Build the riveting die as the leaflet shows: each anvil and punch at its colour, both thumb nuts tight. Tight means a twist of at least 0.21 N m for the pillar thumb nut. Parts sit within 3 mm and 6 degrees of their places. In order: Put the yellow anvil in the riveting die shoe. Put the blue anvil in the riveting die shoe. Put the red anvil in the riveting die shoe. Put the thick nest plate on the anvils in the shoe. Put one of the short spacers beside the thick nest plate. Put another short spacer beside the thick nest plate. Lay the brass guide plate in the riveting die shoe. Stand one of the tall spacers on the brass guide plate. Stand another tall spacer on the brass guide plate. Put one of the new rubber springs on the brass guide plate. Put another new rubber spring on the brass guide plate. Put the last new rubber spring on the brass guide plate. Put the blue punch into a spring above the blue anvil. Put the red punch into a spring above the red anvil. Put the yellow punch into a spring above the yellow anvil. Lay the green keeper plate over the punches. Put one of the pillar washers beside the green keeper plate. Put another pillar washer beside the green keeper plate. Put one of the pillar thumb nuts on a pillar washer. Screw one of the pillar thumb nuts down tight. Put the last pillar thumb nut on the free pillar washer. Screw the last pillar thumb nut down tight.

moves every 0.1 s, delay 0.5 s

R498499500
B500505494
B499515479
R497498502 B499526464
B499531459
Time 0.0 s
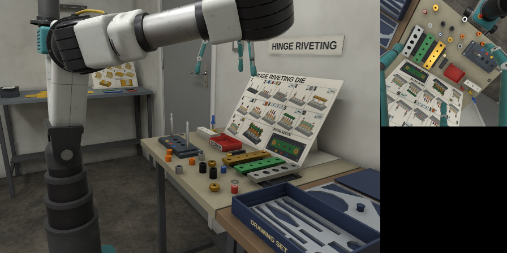C516 R526514459500600500448500585175t500404700i583548700m417548700e525481380

B499526466
B500513483
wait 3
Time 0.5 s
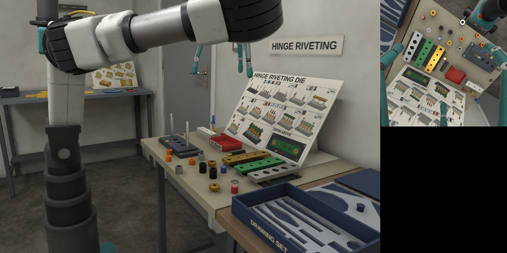C516 R522515455499600500454500589175t500404700i583548700m417548700e518480378

hold
hold
hold
hold
hold
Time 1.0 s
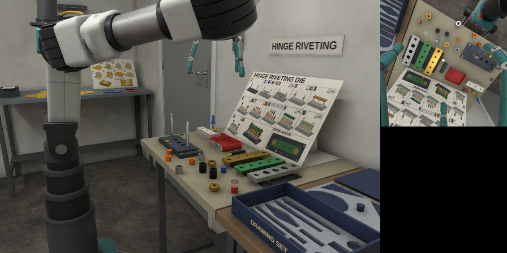C516 R520515454500600500458500591175t500404700i583548700m417548700e509481375

hold
hold
R500509503500495500500t500502500i498499500m502499500e498502495
R501520506500490500500t500508500i493496500m507496500e496499492
R503534509500484500500t500512500i490494500m510494500e496499492
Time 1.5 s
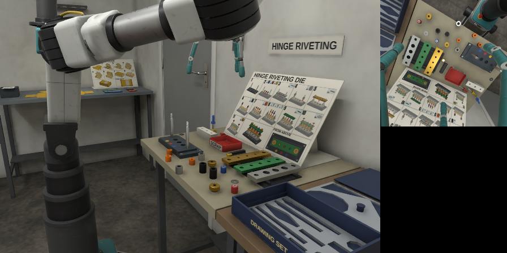C516 R519514455500600500458500591175t500404700i583548700m417548700e509481376

R505544511500479500500t500511500i490495500m510495500e498506494
R506550512500476500500t500511500i491495500m509495500e500513495
R507553513500475500500t500511500i491495500m509495500e503520499
R507553513501475499500t500511500i491494500m509494500
R506553513501475499500t500511500i491494500m509494500
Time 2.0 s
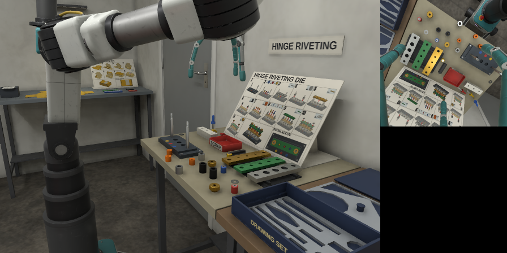C516 R520519456499600500452500588167t500410700i578545700m422545700e509480376

R506553513501475499500t500511500i490494500m509494500
R506553513500475500500t500511500i490495500m510495500
R506553513500475500500t500511500i490495500m510495500
R506553513500475499500t500511500i490494500m510495500
R506553513501475499500t500511500i490494500m510494500
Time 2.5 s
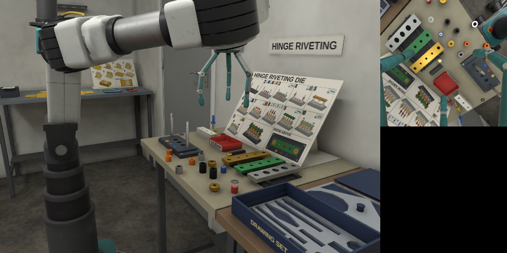C516 R523542461500600500423500564126t500431700i561535700m439535700e510487376

R506552512501475499500t500512500i490494500m510494500
R504546510501478499500t500512500i490494500m510494500
R502537506500482499500t500512500i490494500m510494500
R500523503t500512500i489494500m511494500
R499511501500495500500t500513500i489494500m511494500
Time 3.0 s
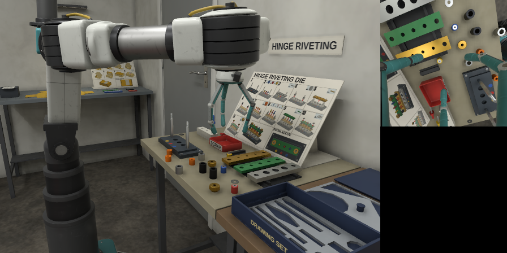C516 R526563466500600499407500536093t500448700i546527700m453527700e512494379

R499503501t500513500i489494500m511494500
Rt500506500i491494500m510494500
Rt500504500i495497500m505497500
Rt500504499i497498499m503498499
Rt500501500i499500500m501499500
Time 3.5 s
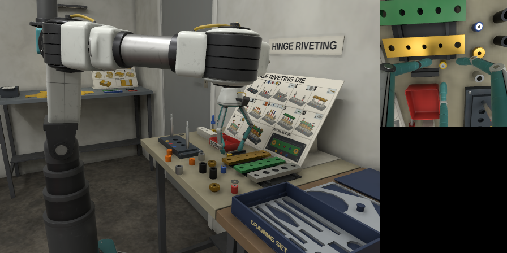C516 R528579469500600500401500510055t500468700i530517700m470518700e513502381

Ri499500500
R497498501t500499500
R497497502
hold
hold
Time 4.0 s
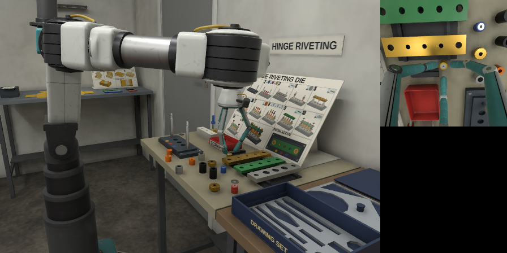C516 R528580469500600500400500509030t500480699i519511699m481511699e513503381

hold
R499504500
R499509501
R499513501
R499512501
R499508501
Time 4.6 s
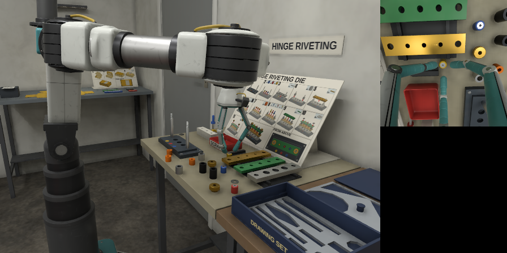C516 R528579469500600500400500509030t500479699i519511700m481511700e513502382

Rt500502500i497498500m503498500
R499501500i497498499m504498499
R499499499t500507498i492495497m509495497
R500499498t500504500i497498500m504498500
R500499498t500503501i498499501m502499501
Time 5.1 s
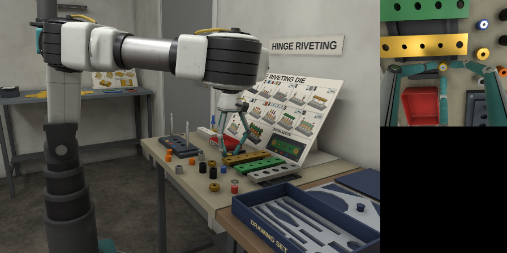C516 R528583469500600500400500509030t500479699i519511700m481511700e513504382

Rt500497501i503501501m501499501
Rt500501500i499499500m501500500
Rt500506498i493496498m507496498
Rt500511497i487493496m511494496
Rt500510496i487492495m512493495
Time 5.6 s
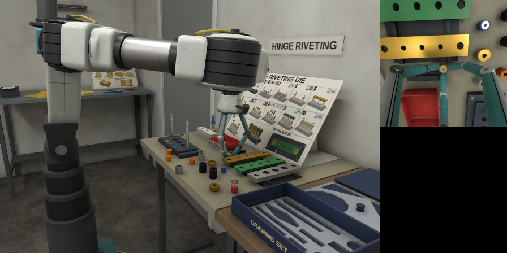C516 R528584469500600500400500509018t500484699i514508699m488507699e513505382

Rt500509497
hold
hold
R496490502500499500500
R492481505500497500500
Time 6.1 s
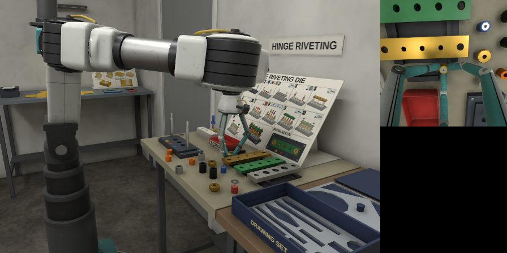C516 R528584468500600500400500509013t500486699i512508699m491506699e513505381

R481469513500492499500
R470462522500487499500
R462457528500484500500
R459455530499482500500
R457454531499482500500
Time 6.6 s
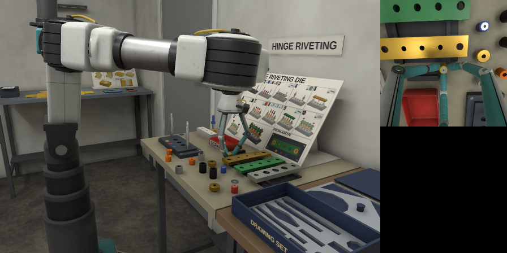C516 R527582469500600500400500508013t500486698i512507699m491506699e513504382

R457454531500481500500
R456454531500481501500e508479535
R457455530500481501500e506476538
R457455531500482500500
R457455531499482500500
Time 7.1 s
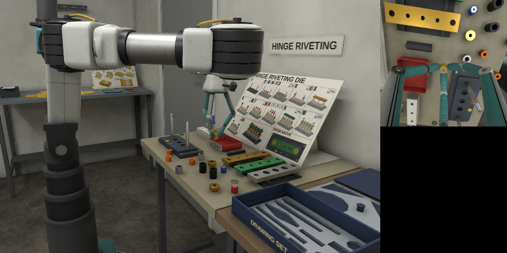C516 R515567478500600500401500489013t500486698i512507699m491506699e516499389

R456455531500482500500
R457457530500482501500
R461471527500483501500i489491495m511494496
R467490523500486500500
R478519516500491500500
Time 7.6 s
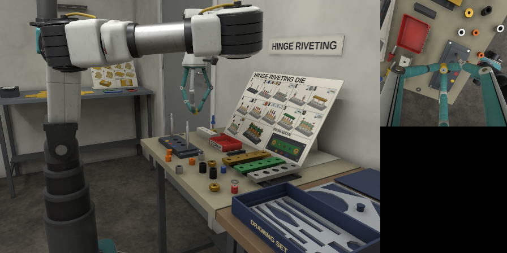C516 R498549491500600500407500463013t500486698i512507699m491506699e520490405

R488543508
R495560502
R498565500
R499566500
R498564500
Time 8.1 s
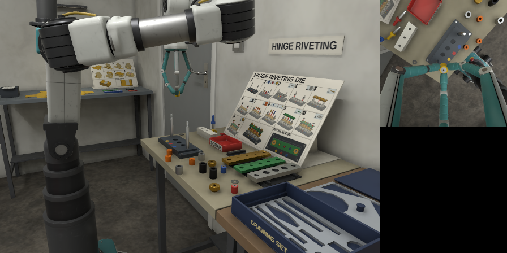C516 R482537503500600500418500442013t500486699i512507699m491506699e519481424

R498554500
R498541500
R499524500
hold
hold
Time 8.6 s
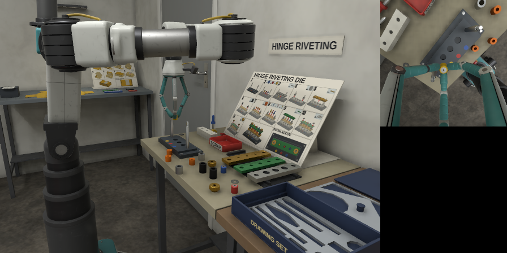C516 R481564504500600499420500440013t500486699i512507699m491506699e521497425

hold
hold
hold
R499501502
R499502502499500500500
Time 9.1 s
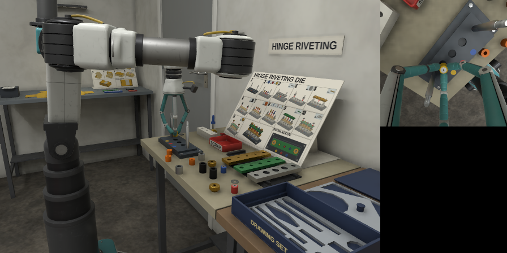C516 R481575504500600500420500440013t500486699i512507699m491506699e520503425

R499504502
R499504501
R498504501
R498505501
R499505501i487492495m510493496
R499506500e500500498
R499505500
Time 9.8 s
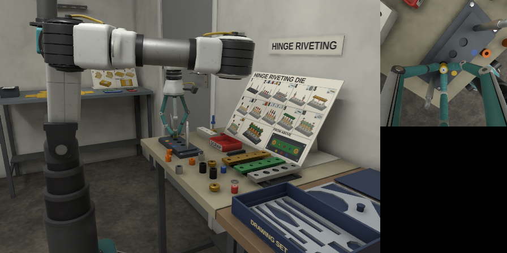C516 R481577504500600499420499441013t500486699i512507699m491506699e520504426

R499504500
hold
hold
hold
Rt500506498i491494496m508495497
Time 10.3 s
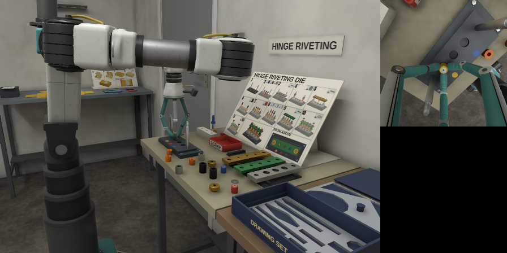C516 R481579504500600499420499441013t500486699i512507699m491505699e520504426

Rt500502500i497498499m503498499
Rt500499500i501500500m499500500
Rt500499500i501501500m499501500
Rt500499500i501501500m498501500
Rt500498500i502501500m498501500
Rt500497500i502501500m498501500
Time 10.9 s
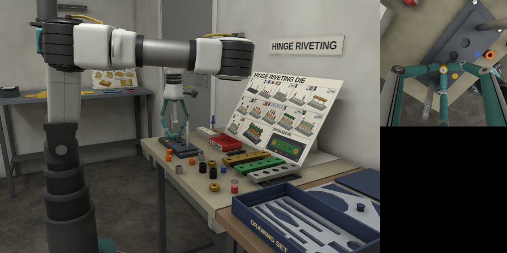C516 R481580504500600499420499441013t500485699i512507699m491505699e520504426

Ri502501500m496502500
Rt500499500i502501500m496503500
Rm496502500
R498498501
R498490501t500499500
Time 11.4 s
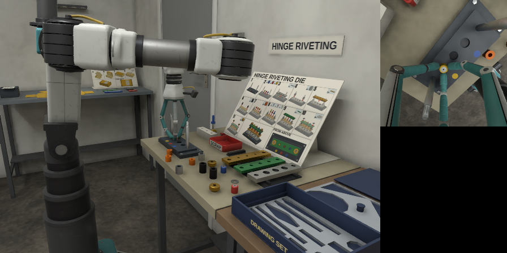C516 R481580504500600499420499441020t500482699i515509699m488507699e520504426

R498479500500501500500
R499461500500502500500
R500447499500503500500
R503438495500503500500
R507438487500504500500t500499500i502501500m498501500
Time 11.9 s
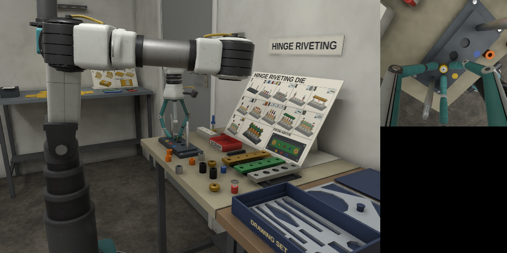C516 R481580504500600499420499441026t500481699i517510699m483510699e520504426

R516450472500504500500
R525466459500504500500
R532485450500504500500
R535498445499504500500
R535506444499503500500e487505429
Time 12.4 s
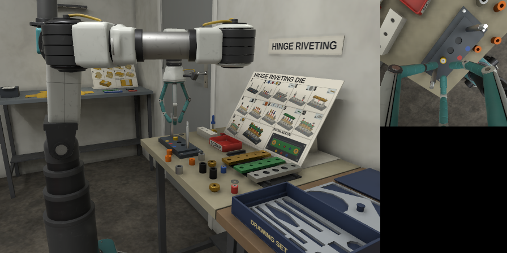C516 R482559503500600500417500444027t500480699i517510699m483510699e521494424

R535510444499503499500
R535511444500503499500
R535511444500503499500
R535511444499503500500
R535512444499504500500
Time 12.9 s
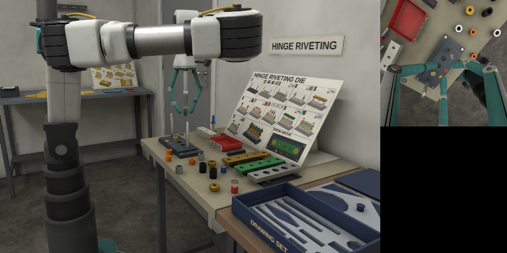C516 R495552483499600500414499448030t500479699i518511699m481511699e519492398

R534518446499504500500
R531527450500504499500
R525540460500504499500
R518549470500504499500
R511546482
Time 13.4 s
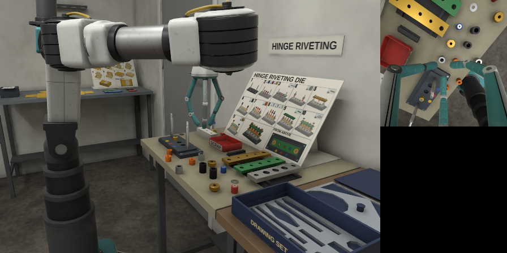C516 R510557459500600500412500452030t500479699i518511699m481511699e508495371

R505537491499502499500
R501522497
R499510500
R499503501
hold
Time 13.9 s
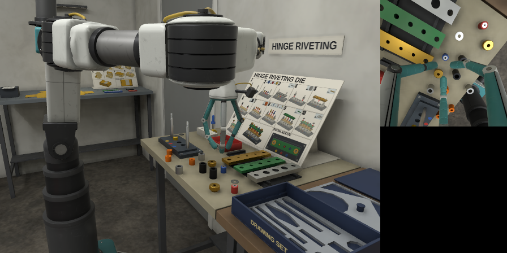C516 R520573443500600500410500457030t500479699i518511699m481511699e498501357

hold
hold
R499504501
R499508501
R499512500e499499498
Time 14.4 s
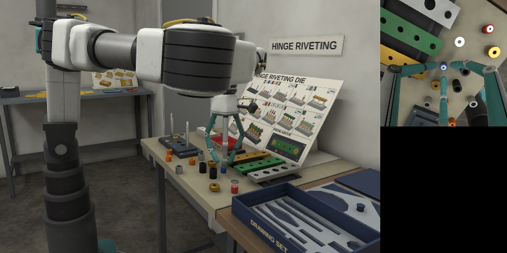C516 R521580442500600499409500458030t500479699i518511699m481511699e498502357

R498513500501501500500e498500498
hold
hold
R499501501500500500500
R499500501t500502500i498499500m502499500
Rt500507500i493496500m507497500
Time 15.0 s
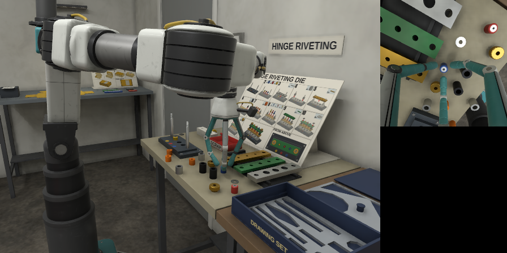C516 R521583442500600499409500458030t500479699i518511699m481511699e498503357

Rt500503500i499499500m502499500
Rt500504499i494496498m506497498
Rt500501500i499499500m501499500
Rt500503501i497498501m502498501
Rt500503501i498499501m502499501
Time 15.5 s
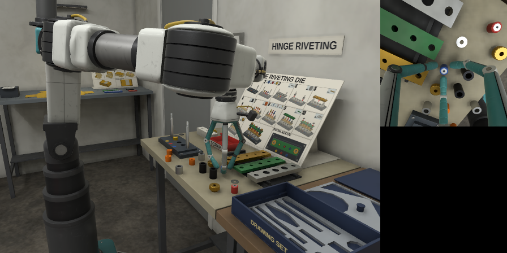C516 R521585442500600500409500459027t500480699i517510699m482510699e498503357

Rt500500501i496498500m503498500
Rt500503499i497498499
Rt500507497i492495497m507496497
Rt500511496i487493495m512493495
Ri487492494m513493494
Rm512493495
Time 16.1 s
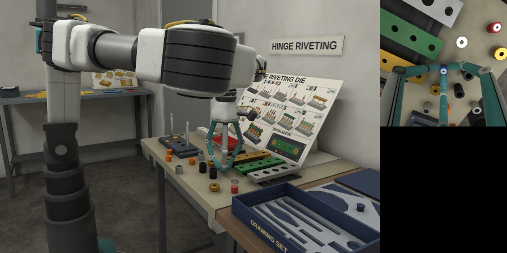C516 R521585442500600500409500459016t500486700i512507700m487507700e498503357

hold
hold
R497490503
R494481507500501500500
R487469518
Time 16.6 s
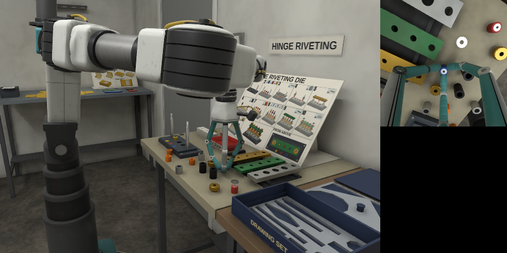C516 R521585442500600500409500459013t500487699i511507699m489506699e498503357

R479461529500502500500
R474456538500502500500
R471454541500503500500
R470453542
R470453541500503500500
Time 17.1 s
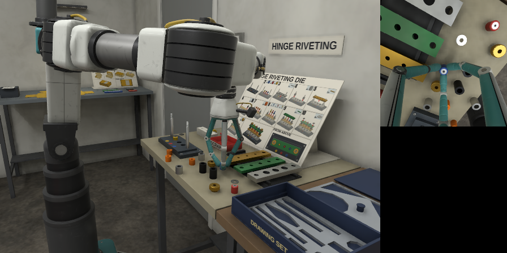C516 R520581443500600500409500459013t500487699i511507699m489506699e498502357

R470454541e521479543
R470454542500503501500
R470453542
R469455542500503500500
R469460544500503500500
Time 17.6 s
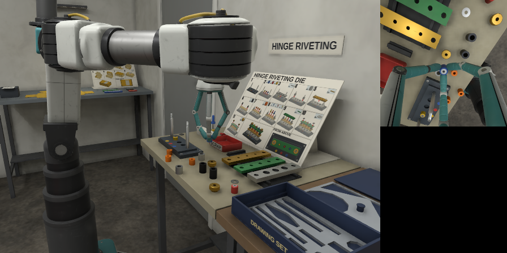C516 R510563459500600501407501462013t500487699i511507699m489506699e507499369

R468471544500503500500
R473500537
R480529526
R489552514500501500500
R495562506e502530500
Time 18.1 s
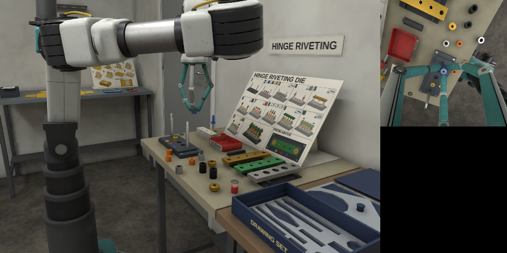C516 R497543478500600500406500466013t500487699i511507699m489506699e517487394

R498565502
R498563501
R498553500
R498540500
R498523500
